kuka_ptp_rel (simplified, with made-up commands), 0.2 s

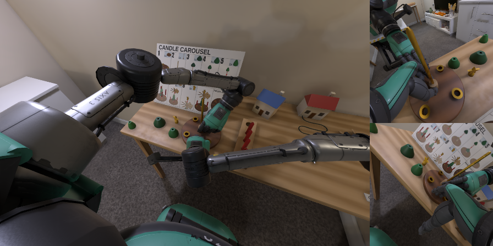R joints 91 9 -107 122 35 -87 104, 331 106 30, 3 0 -100, 96 29 3, 96, tips 15 -12 123, 21 106 124, 4 107 125, -13 107 122, -28 104 102. L joints 97 9 -111 65 110 -112 -127, 461 113 48, 7 40 -92, 99 -16 1, 11, tips 15 -29 124, 16 -64 125, 6 -45 62, -10 -42 56, -22 -41 51. Torso joints 226. Base. Head 23 42. Camera 138 32 472, 58 29 -76, 38 -92 -6

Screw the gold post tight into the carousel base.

R: PTP_REL {A1 0.00, A2 0.08, A3 -0.03, A4 0.10, A5 -0.05, A6 0.00, A7 0.04}
L: PTP_REL {A1 0.63, A2 -0.29, A3 -0.63, A4 3.22, A5 -3.37, A6 -0.47, A7 -4.15}
L: GRIP(0.0)
